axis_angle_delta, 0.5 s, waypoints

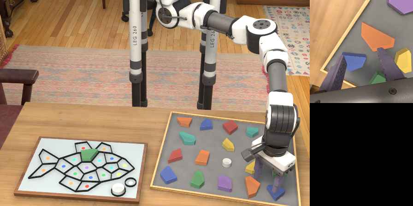R 831 278 56, -1 0 -100, -75 -66 1, 54. Base. Camera 1680 18 946, -80 -5 -60, -6 100 0

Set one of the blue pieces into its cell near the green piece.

position: -0.2 2.8 -0.4; rotation: 0.35 -0.28 0.89 1.6
base: -0.1 0.0 0.0
